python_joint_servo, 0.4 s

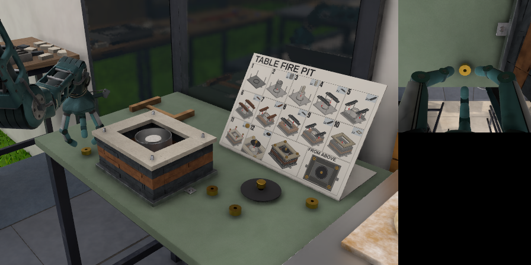R joints -19 16 79 15 -59 156, 507 171 53, 0 0 -100, -78 -63 0, 48, tips 0 -32 152, 28 16 153, -28 16 152. Torso joints 826. Base. Camera -330 -630 603, 81 40 -44, 44 -90 -2
arm.servo_j([-0.326, 0.285, 1.387, 0.266, -1.023, 2.726])
arm.gripper.move(0.048)
arm.move_thumb(0.000, -0.032, 0.152)
arm.move_index(0.028, 0.016, 0.153)
arm.move_middle(-0.028, 0.016, 0.152)
torso.move(0.826)
base.move(0.000, 0.000, 0.000)

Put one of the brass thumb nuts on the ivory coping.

arm.servo_j([-0.325, 0.292, 1.243, 0.294, -0.890, 2.678])
arm.gripper.move(0.031)
arm.move_thumb(0.000, -0.023, 0.152)
arm.move_index(0.019, 0.011, 0.153)
arm.move_middle(-0.019, 0.011, 0.152)
